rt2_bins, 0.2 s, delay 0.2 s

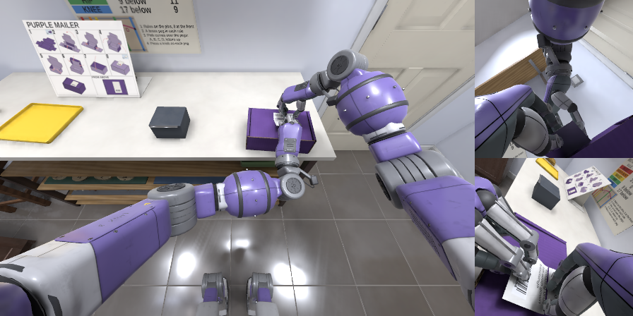R 617 -190 93, 11 -10 -99, 43 90 -4, 14, tips 15 32 124, 21 60 125, 4 62 126, -13 63 122. L 550 -170 108, 91 -8 -40, -40 3 -92, 0, tips 15 -40 124, 24 -55 125, 7 -55 124, -10 -43 56. Base. Head 0 56. Camera 158 0 492, 56 0 -83, 0 -100 0

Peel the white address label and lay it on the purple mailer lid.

0 128 128 128 128 128 128 204 128 128 128 128 129 128 128 128 128 128 128 128 128 128 128 128 128 128 237 129 130 127 128 127 128 128 129 128 128 128 128 128 128 128 128 128
